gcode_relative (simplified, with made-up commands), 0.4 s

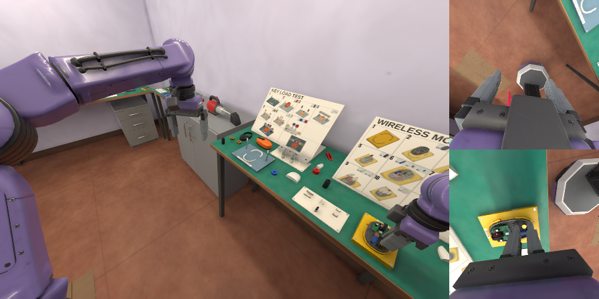R 419 -392 879, 0 0 -100, -80 61 0, 16. L 529 229 1083, 0 0 -100, 0 -100 0, 94. Base. Camera 135 19 1336, 78 18 -59, 22 -97 0

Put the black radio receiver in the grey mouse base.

T1 G91 G1 X32.3 Y50.2 Z7.6 A0.1 B-0.2 C30.9 S20.2
